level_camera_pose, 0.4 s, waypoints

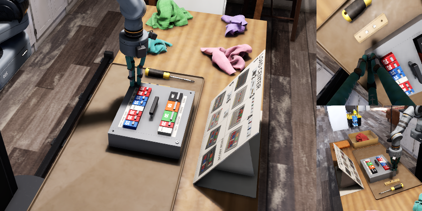R -61 916 1213, 1 100 -1, 100 -1 -9, 16. Base. Camera 1837, 2 65 76, 100 -3 0
R485729553501600499600499491016 B500500500

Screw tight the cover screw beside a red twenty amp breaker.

R485729553500600500564500577016
